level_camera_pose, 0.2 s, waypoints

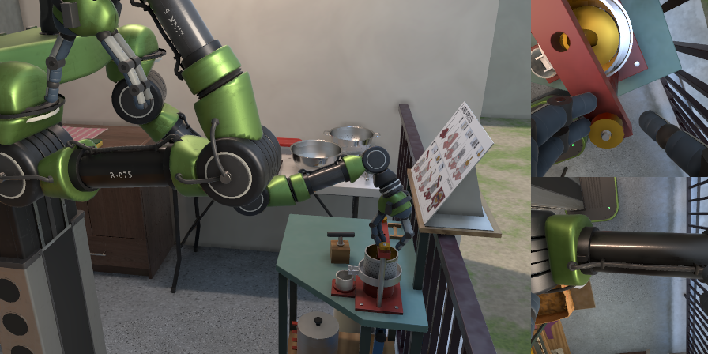R -251 193 749, 0 100 0, 98 0 -20, 126, tips 0 -75 146, 12 74 147, -12 74 147. L 337 739 1236, -1 100 0, 77 1 -64, 36, tips 0 25 146, 12 -26 147, -12 -30 148. Base. Camera 1762, 0 40 92, 100 1 0
R437548437500600500598500480126t500500500i500500500m500500500 L584685559499600500577501436036t500500500i500500500m500500500 B500500500

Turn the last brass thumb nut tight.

R438548438500600500598500480126 L579685563499600499576500435031t500501500i500503499m500508499
